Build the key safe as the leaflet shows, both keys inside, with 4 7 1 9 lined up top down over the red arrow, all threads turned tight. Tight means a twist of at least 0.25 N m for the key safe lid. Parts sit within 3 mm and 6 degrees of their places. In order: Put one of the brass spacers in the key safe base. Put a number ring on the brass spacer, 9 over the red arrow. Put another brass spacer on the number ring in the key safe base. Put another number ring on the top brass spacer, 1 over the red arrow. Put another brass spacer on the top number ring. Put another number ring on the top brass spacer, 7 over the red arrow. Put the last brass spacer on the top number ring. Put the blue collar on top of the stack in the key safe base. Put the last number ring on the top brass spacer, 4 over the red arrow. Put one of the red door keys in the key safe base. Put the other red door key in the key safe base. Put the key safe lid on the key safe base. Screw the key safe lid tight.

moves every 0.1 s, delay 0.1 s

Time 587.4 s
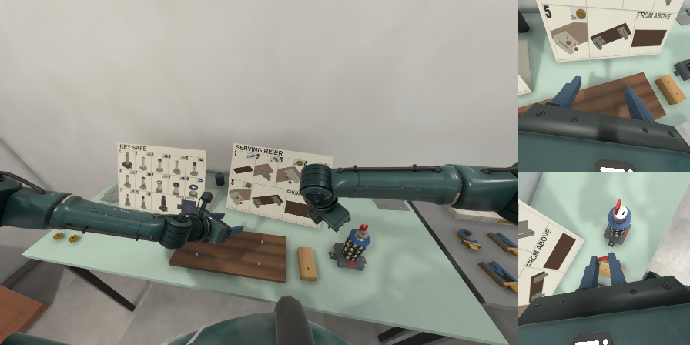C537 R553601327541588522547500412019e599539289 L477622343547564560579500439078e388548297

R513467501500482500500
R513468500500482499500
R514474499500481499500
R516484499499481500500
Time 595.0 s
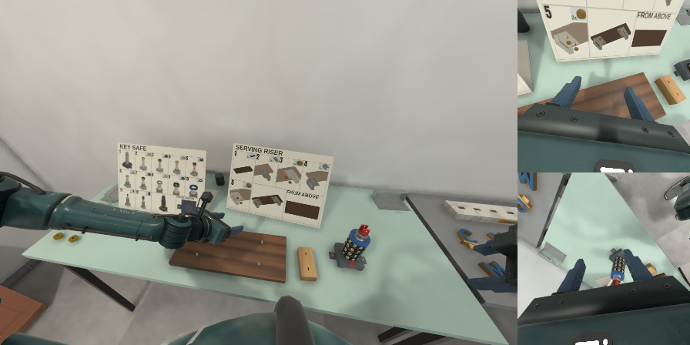C537 R613591290505595530425524438070e631543202 L477623343547564560579500439078e388548297

R528495478498551514500e493506481
R529494479498551514500
R529494479499551513500
R529495478498552512500
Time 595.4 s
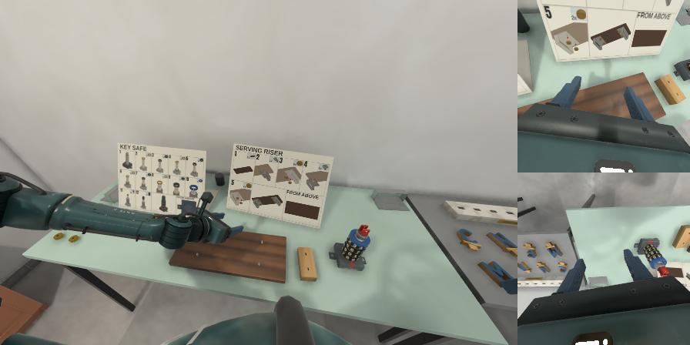C537 R626589280504597524401501510070e627545194 L477623343547564560579500439078e388549297

R528494478498552511500e495504491
R529494478498553510500e496504493
R529494479498552509500e496503492
R529494478498553508500e497501495
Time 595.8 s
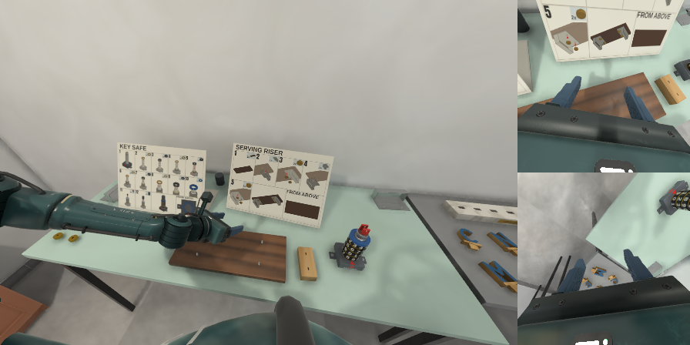C537 R639586270503598518438488578070e625546188 L477622343547564560579500439078e388548297

R529494479498553507500e498500497
R529495478497553507500
R528495479497552506500
R528494478497553505500
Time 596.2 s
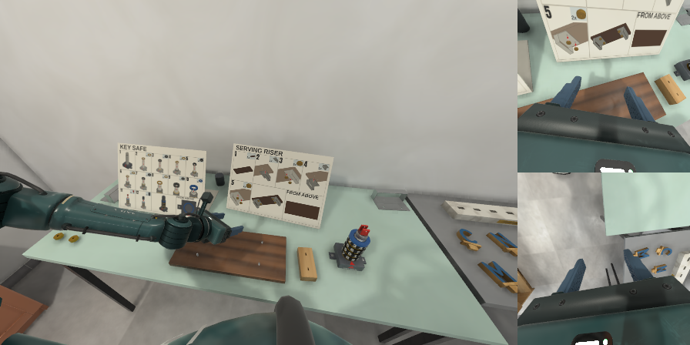C537 R651584261502599512515488598070e624547186 L477623343547564560579500439078e388549297

R529493478497554504500e501500502
R529494478497554503500e501501502
R528495479497553502500e502496503
R528494479496551501500e503490504
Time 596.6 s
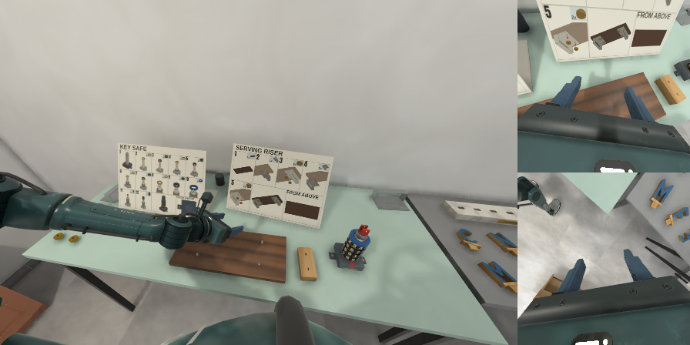C537 R664582251501600506583496556070e624546187 L477623343547564560579500439078e388549297

R526494480496545501500e503491505
R523495483497539500500
R517497488498530499500
R509498494499518499500
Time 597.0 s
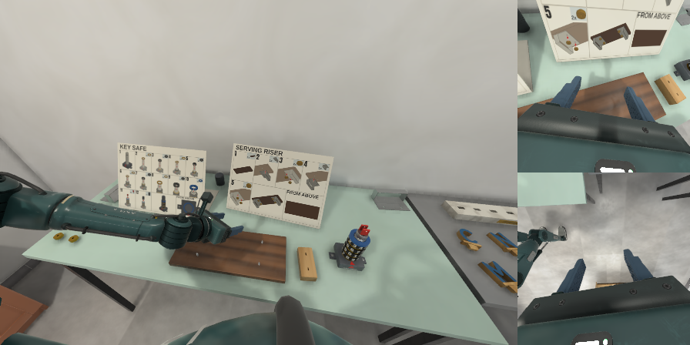C537 R675579243500600500600500495070e625543189 L477623343547564560579500439078e388549297

R503499498499507500500
hold
hold
hold
